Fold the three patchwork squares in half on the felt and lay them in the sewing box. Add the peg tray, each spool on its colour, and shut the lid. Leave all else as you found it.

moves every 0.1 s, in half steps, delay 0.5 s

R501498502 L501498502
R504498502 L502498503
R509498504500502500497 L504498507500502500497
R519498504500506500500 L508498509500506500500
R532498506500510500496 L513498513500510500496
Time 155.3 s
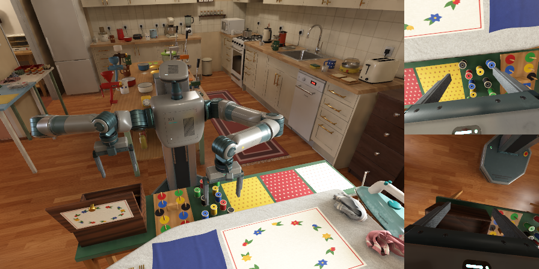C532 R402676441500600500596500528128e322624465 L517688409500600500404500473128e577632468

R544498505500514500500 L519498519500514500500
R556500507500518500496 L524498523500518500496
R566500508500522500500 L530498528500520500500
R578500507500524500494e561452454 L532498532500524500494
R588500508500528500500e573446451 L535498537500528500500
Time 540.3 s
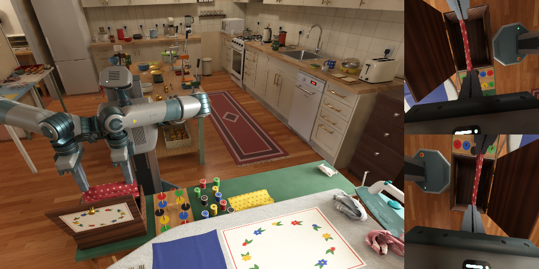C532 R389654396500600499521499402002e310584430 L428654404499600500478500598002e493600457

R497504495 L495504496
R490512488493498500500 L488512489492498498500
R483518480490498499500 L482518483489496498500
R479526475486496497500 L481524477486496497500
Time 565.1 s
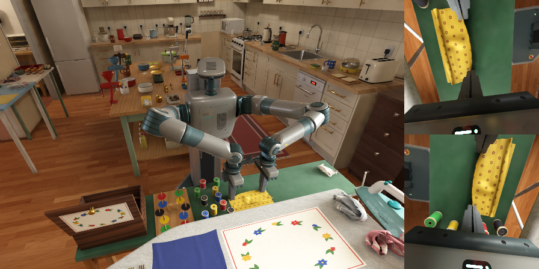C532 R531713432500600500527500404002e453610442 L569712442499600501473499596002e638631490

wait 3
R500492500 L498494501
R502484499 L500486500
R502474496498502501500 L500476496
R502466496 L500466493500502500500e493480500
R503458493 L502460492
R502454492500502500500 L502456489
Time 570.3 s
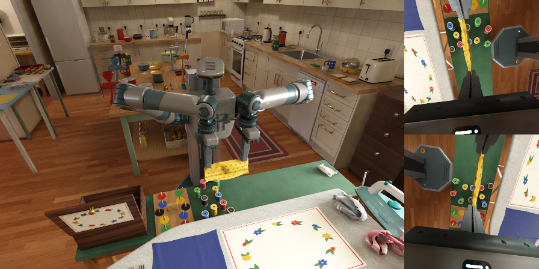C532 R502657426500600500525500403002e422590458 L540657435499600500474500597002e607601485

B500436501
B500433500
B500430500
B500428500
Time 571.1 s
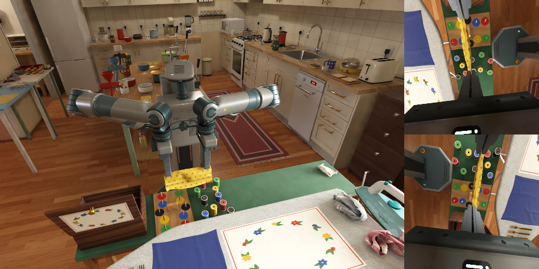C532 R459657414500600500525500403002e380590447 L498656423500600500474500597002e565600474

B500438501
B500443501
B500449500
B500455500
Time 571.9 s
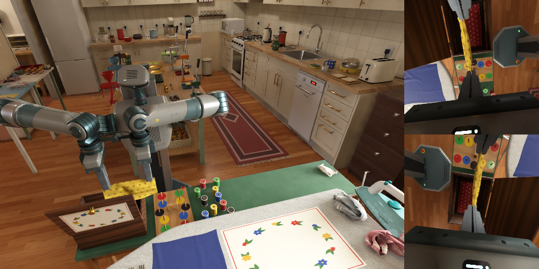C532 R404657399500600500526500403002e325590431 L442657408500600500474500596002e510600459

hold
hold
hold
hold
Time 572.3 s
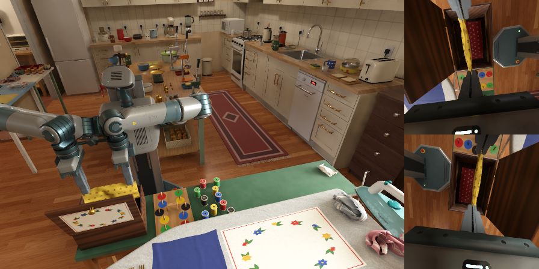C532 R388657395500600500526500403002e309590427 L426657404500600500474500597002e494600455

hold
hold
hold
hold
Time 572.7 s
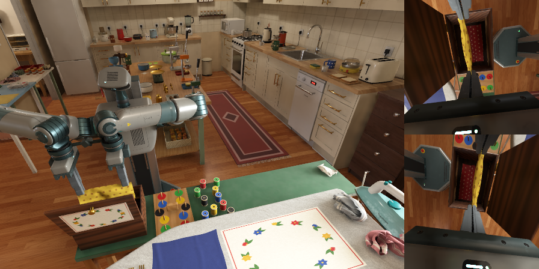C532 R385657394500600500526500403002e306590426 L423657403500600500474500596002e491600454

hold
hold
R500506496497500499500 L500506496497500499500
R498514489494500499500 L498516489494502499500
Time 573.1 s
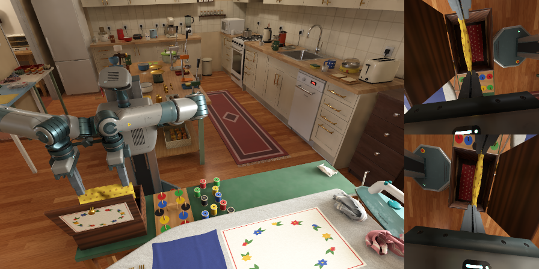C532 R385657394500600500526500403002e306590426 L423657403500600500474500597002e490600454

R495530482489502498500 L496530479489502498500
R495542473483502496500 L496542472483502496500
R495550470481502496500 L498550468481502496500
R498552471481502496500 L498554468481502496500
R500554474482502495500 L501554471481502496500
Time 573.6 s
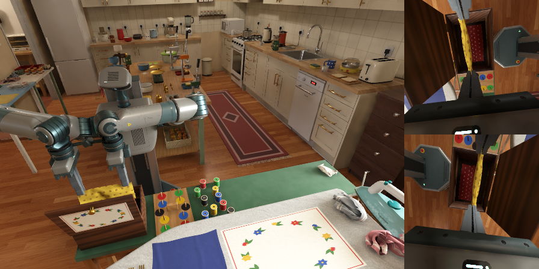C532 R385657393500600499526499403002e306590426 L423657403500600500474500596002e490601454

R500554478483500496500e492518491 L501554476483500496500e505518492
R502554480485500495500e494518490 L503554479483500496500
R503554482486500497500e498518489 L503556482486500497500
R504558483486500497500e500522486 L504558483486500497500
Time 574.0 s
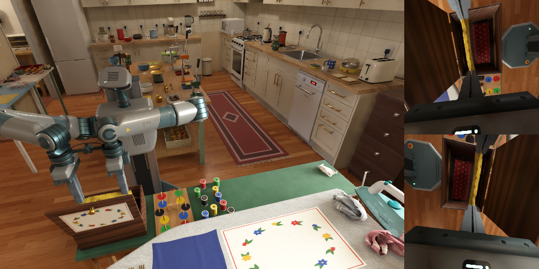C532 R384664389502600491525490404002e303592425 L423664398502600491475509596002e490603453

R505558485489500498500e501524483 L503558486489500498500
R504558488491500496500e503524482 L504558488490500499500
R502554496 L502556496493500500500
R497552514497500499500 L497552514497500499500
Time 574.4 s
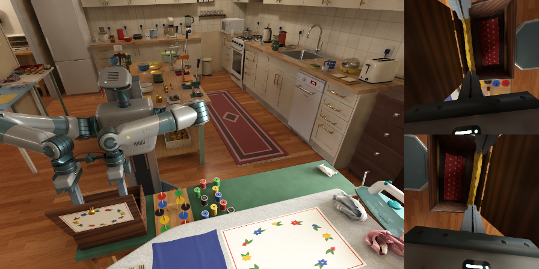C532 R384673385505598482524481405002e301595424 L423673393505598482476519595002e491606451

R494550535503500501500 L494550535503500501500
R489552557509500504500 L489550557509500504500
R484556572517500504500 L484554572517500504500
R483554575519500504500e501520490 L483554575520500506500
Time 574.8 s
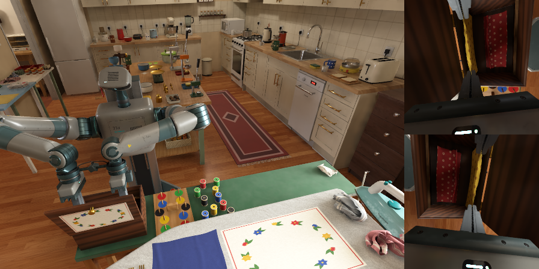C532 R385683382506597476523475406002e301598422 L423683391506597476476524594002e492609450

R485548566519500504500 L484550567522500505500
R487542558519500504500 L487544558519500504500e501528490
R488538552519500504500 L488538552519500504500e499522491
R488534548518500505500 L490534547517500504500e499524491
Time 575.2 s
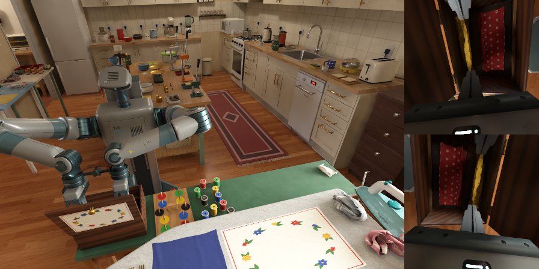C532 R383692387505597478523477405002e300601420 L422692396505597478476523594002e493613448

R490530544517500504500 L487530544517500504500e501528490
R490526537514500503500 L490526537514500503500e502526492
R493520530511500502500 L493518530511500502500
R496512519 L496512519507500503500
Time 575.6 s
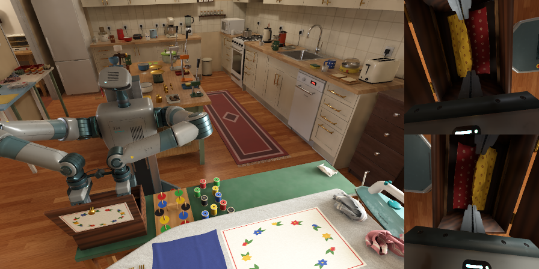C532 R381700398503599489524488404002e300604419 L419700407503599489475511596002e494618447

hold
hold
hold
hold
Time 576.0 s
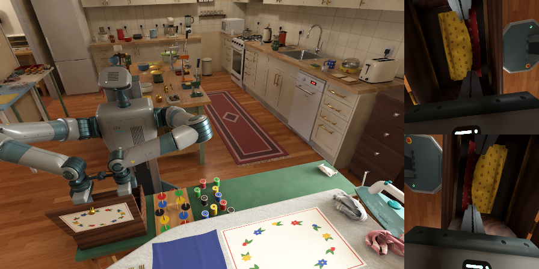C532 R379705404501600497524497403002e300607417 L417705413501600498475502597002e494621446

hold
hold
R502498503
hold
hold
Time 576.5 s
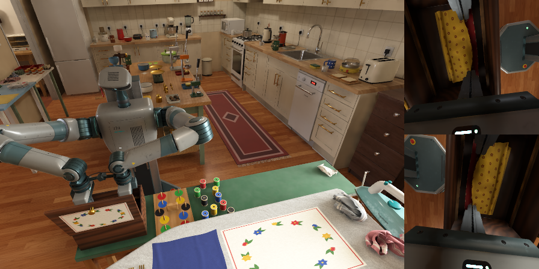C532 R379707406500600499524499403002e300608417 L417707415500600500475500597002e494623445

hold
R501502502 L500502504
R501506502500500500507 L500506504500500500510
L502506503500500500507
L501502502
hold
R501498502500500500507 L501498502500500500508
hold
L501496502
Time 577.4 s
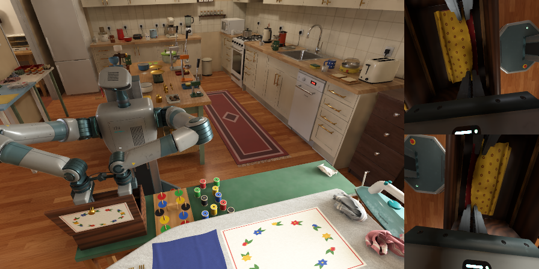C532 R379707406500600499524499403008e300608417 L417707415500600500475500597012e495623445

hold
R501496502500500500503
R501490502 L501492502
R501482502 L501484502500500500505
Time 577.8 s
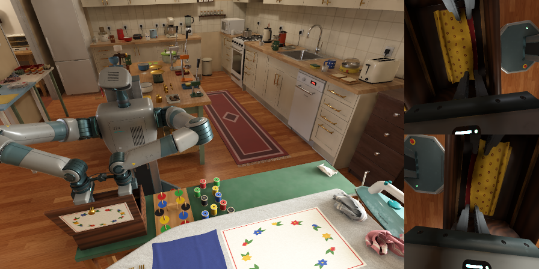C532 R379708406500600500524499403015e300608416 L417708415500600500475500597015e495624445

R501472502 L501472502
R501462502500500500506 L500462500500500500506
R502448499 L502448499
R502436496 L504438495500500500503
R506428494e504468517 L506428494e500464514
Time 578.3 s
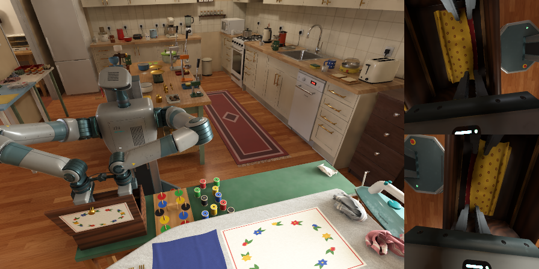C532 R379707406501600500524500403018e300608416 L417707415500600500475500597015e494623445

R508422490498500501504 L510422489e500462514
R515424486 L515424486e502464515
R522428479 L522428479500500500504
R529436475 L528436473
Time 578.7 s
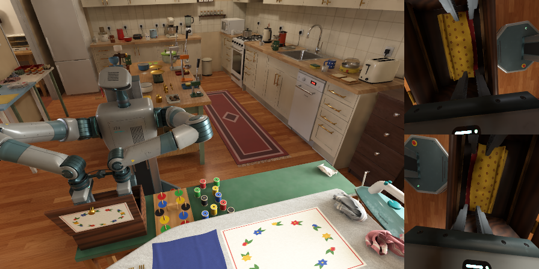C532 R379702405501600500524500403024e299606418 L417702414500600500475500597023e494621446

R533442470 L533442470
R531452473 L532452475
R527462478500500500503 L528464480
R517476489 L517478489
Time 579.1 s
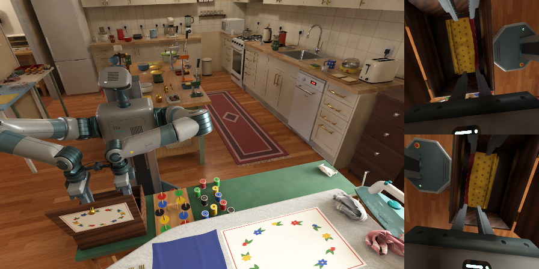C532 R380690404500600499524499403028e299601421 L418690413500600500475499597026e495615449

R508488495
hold
hold
hold
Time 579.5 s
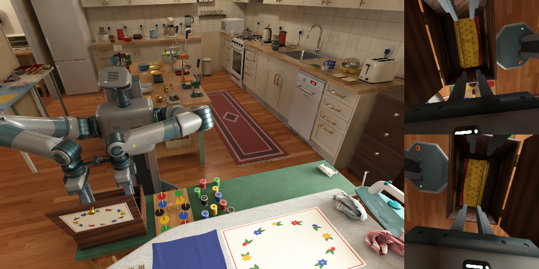C532 R385681399500600499524499403028e303597421 L423681408500600501475499597030e496611451

L501498502
hold
hold
B500501500
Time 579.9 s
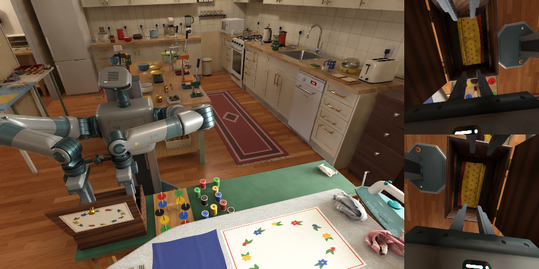C532 R387678397500600500524500403031e306597421 L425678406500600501475499597030e497611451

B500506500
B500512500
B500519500
L505498504498500501500 B500525500
B499532500
B499537500
B499543501
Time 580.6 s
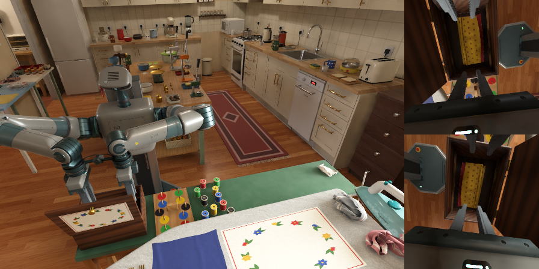C532 R388678397501600500524500403031e306597421 L426678406500600501475499597030e498611452

B500548501
B500553500
B500557500
B499561501
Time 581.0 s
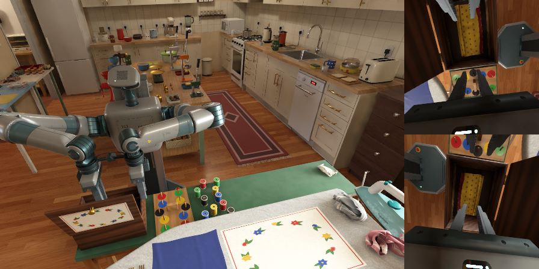C532 R399678401500600500524500403031e316597424 L437678410500600500475500597030e508611454

B499564501
B499567501
B499570501
B499573501
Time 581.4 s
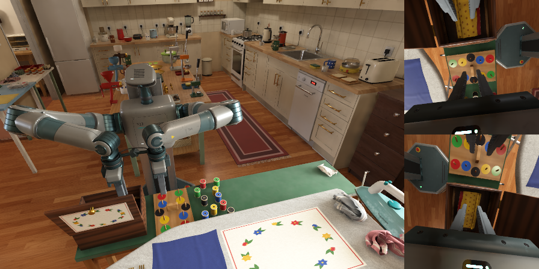C532 R420678406500600500524500403031e336597429 L458678415500600500475500597030e527611460

B499574500
B499575500
B499575501
B500574501
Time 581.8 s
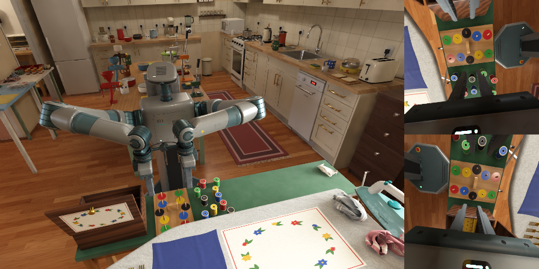C532 R447678414500600500524500403031e362597437 L485678423500600500475500597030e553611468

B500573501
B499572501
B499571501
B499568501
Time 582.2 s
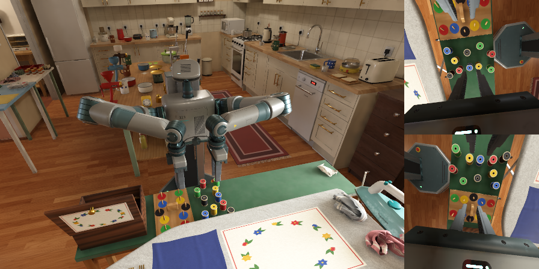C532 R478678423500600500524500403031e392597445 L516678432500600500475500597030e584611476

B499565500
B499561500
B499557501
B499553501
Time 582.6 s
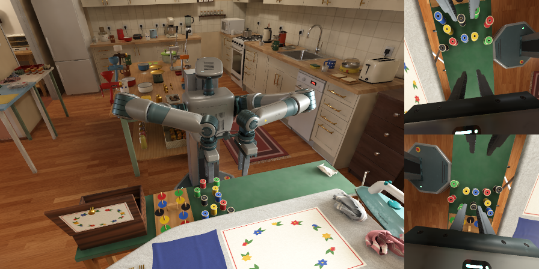C532 R508678431500600500525500403031e423597453 L546678440500600500474500597030e614611485

B500548500
B500543500
B500537501
B500531501
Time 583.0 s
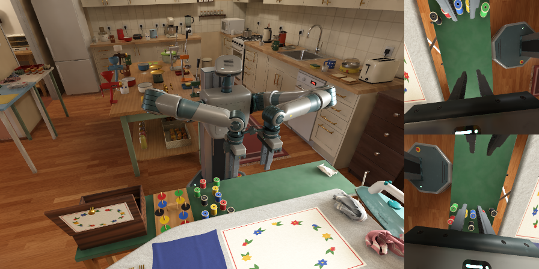C532 R535678439500600500525500403031e450597461 L573678448500600500474500597030e641611493

B500525500
B499519500
B499513500
hold
